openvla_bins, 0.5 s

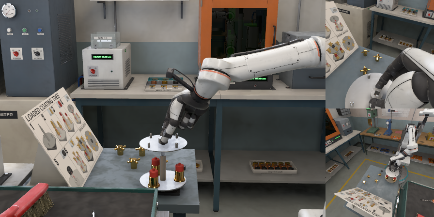R 5 87 1257, -45 87 21, -4 -25 97, 11, tips 21 43 176, 22 88 178, 9 63 89, -15 60 80, -31 60 72. Base. Camera 588, 0 -97 -26

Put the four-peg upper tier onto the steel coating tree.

128 146 133 128 128 128 0 128 128 128 128 128 128 128 128 128 128 128 128 128 128 128 128 128 128
